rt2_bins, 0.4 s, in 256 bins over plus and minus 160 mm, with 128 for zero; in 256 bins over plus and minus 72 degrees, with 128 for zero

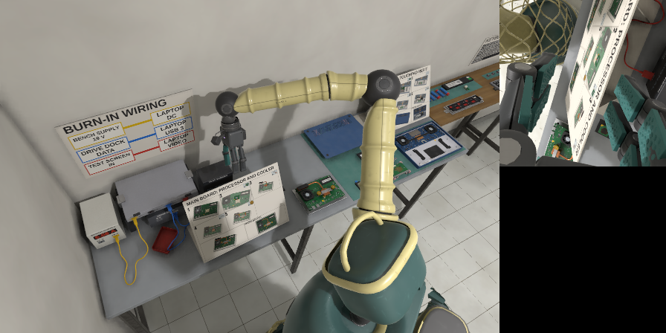R 613 -291 374, -28 24 -93, 83 -43 -36, 60. Base. Camera 175 324 1325, 32 -53 -79, -83 -55 3

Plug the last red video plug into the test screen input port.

0 124 130 136 127 126 128 117 128 128 128
